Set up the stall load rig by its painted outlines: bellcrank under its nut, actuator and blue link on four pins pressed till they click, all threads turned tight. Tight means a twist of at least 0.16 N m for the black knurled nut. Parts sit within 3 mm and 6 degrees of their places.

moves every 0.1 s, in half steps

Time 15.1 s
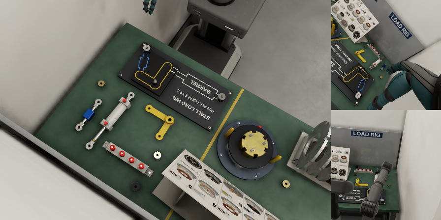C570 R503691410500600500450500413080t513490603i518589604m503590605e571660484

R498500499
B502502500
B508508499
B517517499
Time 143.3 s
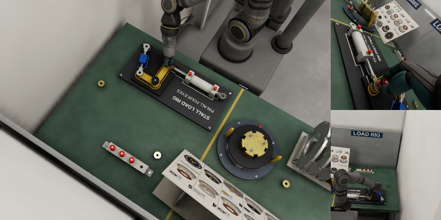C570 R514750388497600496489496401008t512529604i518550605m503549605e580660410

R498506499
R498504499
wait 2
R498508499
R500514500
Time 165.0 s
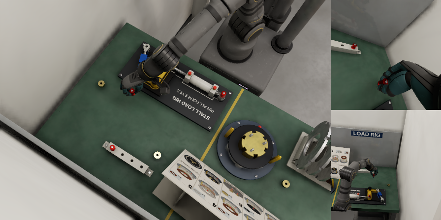C570 R484735352499600499401499488007t513530604i519550605m503549605e568663404

R518510625501532498500
R517518613503530499500
R515526597501526498500
R511532569501518498500
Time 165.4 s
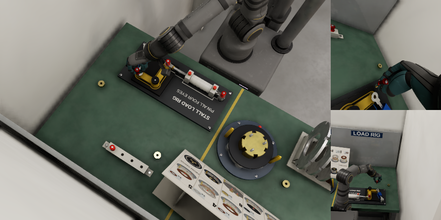C570 R487738372500600499400500507007t513530604i519550605m503549605e576660410

R505534542501510498500t502513496i498490497m501495498
R501526518t502510496i498491497m501496498
R500514504502502501500t502510497
hold
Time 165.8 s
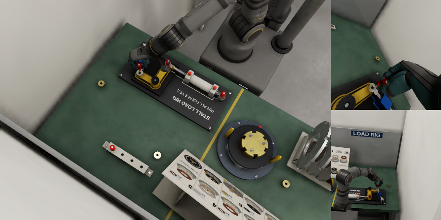C570 R488743378500600500401500511008t513529604i518551606m504549605e576660411

Rt502512497
hold
hold
Rt502513496
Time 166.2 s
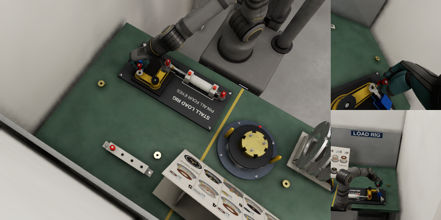C570 R488743378500600500401500511008t513529605i518551605m504549605e576660411

Rt502513495
Ri499490496
Rt501514495
Ri499489496
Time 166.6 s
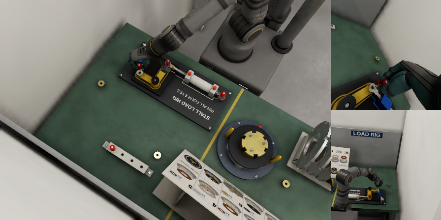C570 R488743378500600500401500511008t514529604i518551605m504549605e576660411

hold
hold
R498502499t502515495
R497506501504500500500m500495498
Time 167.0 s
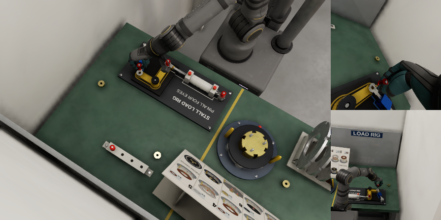C570 R488743378500600500401500511008t513529604i518551605m504549605e576660410

R497510501506500501500i499488496
R498512499506500501500t502516494
R498514499504500500500
R498516499
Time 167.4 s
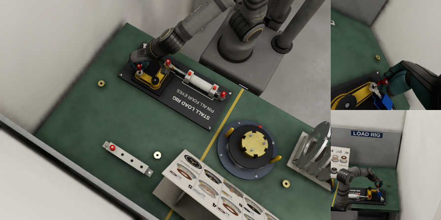C570 R487745378499600503401499511007t513529604i517551606m504549605e575661410

R498516499
R500514500
R500514500
R500514500
